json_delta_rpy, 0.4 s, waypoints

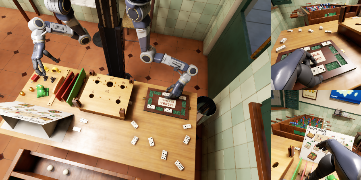R 330 -271 1054, 30 40 -87, 95 -23 22, 96, tips 15 -12 123, 21 106 124, 4 106 125, -13 107 122, -28 104 102. L 306 449 810, -6 -50 -86, -99 12 0, 24, tips 16 -20 124, 16 -73 125, 7 -45 66, -10 -42 58, -21 -40 53. Base. Camera 833 253 1789, -48 -3 -88, -9 100 2

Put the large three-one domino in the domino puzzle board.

{"left": {"position": {"x": -1.0, "y": -1.1, "z": -0.6}, "rotation": {"roll": 0.0, "pitch": 0.1, "yaw": 0.0}, "grip": 0.34, "thumb": {"thumb_x": -2.0, "thumb_y": 4.3, "thumb_z": 0.0}, "index": {"index_x": -0.8, "index_y": -6.9, "index_z": 0.0}, "middle": {"middle_x": 0.0, "middle_y": 1.0, "middle_z": 7.0}, "ring": {"ring_x": 0.0, "ring_y": 1.4, "ring_z": 5.9}, "little": {"little_x": 0.3, "little_y": 0.9, "little_z": 5.7}}, "base": {"forward": -0.1, "left": 0.1, "turn_left": 0.0}}
